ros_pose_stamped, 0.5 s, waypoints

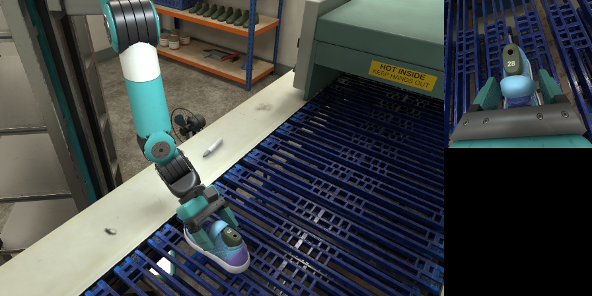R 481 -599 60, 50 -57 -65, -75 -67 0, 72. Camera 426 -1088 688, 10 79 -61, 99 -12 1
pose: {position: {x: 0.4806, y: -0.5985, z: 0.0595}, orientation: {x: 0.829, y: -0.371, z: 0.381, w: 0.171}}
gripper: {position: 0.0721}

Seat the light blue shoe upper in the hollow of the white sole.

pose: {position: {x: 0.4801, y: -0.5972, z: 0.0659}, orientation: {x: 0.829, y: -0.372, z: 0.382, w: 0.171}}
gripper: {position: 0.0937}
